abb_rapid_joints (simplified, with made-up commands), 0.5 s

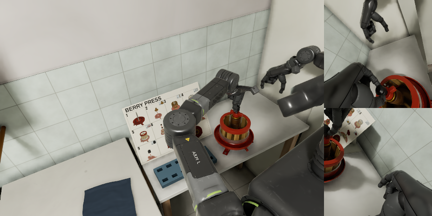R joints 59 89 -52 92 101 -60 -19, 440 -506 222, 0 0 -100, 94 34 0, 48, tips 15 4 124, 15 90 126, 6 44 74, -10 40 66, -21 39 60. L joints 95 -13 -89 62 89 -55 7, 443 -267 228, -2 1 -100, -34 94 1, 8, tips 15 -32 124, 15 -65 125, 6 -45 63, -10 -43 56, -22 -41 51. Torso joints 315. Base. Camera -66 387 883, 69 -37 -62, -54 -83 -10
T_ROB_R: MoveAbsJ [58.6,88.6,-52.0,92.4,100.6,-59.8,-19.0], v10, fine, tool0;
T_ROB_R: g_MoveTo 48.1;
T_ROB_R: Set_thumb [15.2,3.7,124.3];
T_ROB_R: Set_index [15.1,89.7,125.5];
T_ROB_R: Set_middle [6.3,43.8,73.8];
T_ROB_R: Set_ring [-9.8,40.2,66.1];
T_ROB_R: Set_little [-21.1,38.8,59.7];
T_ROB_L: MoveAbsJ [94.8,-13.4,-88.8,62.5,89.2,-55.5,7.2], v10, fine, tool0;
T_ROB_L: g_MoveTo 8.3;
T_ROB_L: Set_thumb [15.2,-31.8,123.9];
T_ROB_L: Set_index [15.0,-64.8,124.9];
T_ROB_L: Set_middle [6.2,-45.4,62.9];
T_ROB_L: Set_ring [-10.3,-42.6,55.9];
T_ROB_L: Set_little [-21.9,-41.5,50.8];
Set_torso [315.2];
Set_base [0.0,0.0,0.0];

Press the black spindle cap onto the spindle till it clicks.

T_ROB_R: MoveAbsJ [58.6,88.5,-52.0,92.3,100.6,-59.8,-19.1], v10, fine, tool0;
T_ROB_R: g_MoveTo 48.3;
T_ROB_R: Set_thumb [15.1,3.7,124.3];
T_ROB_R: Set_index [15.6,89.8,125.5];
T_ROB_R: Set_middle [6.3,43.8,74.0];
T_ROB_R: Set_ring [-9.8,40.3,65.5];
T_ROB_R: Set_little [-20.9,38.7,59.8];
T_ROB_L: MoveAbsJ [94.0,-13.3,-89.3,62.7,88.5,-54.9,7.5], v10, fine, tool0;
T_ROB_L: g_MoveTo 0.0;
T_ROB_L: Set_thumb [20.3,-70.9,103.9];
T_ROB_L: Set_index [23.1,-26.8,105.0];
T_ROB_L: Set_middle [6.1,-44.6,63.6];
T_ROB_L: Set_ring [-10.3,-42.6,56.9];
T_ROB_L: Set_little [-21.9,-41.5,51.8];
Set_base [0.0,-0.1,0.0];
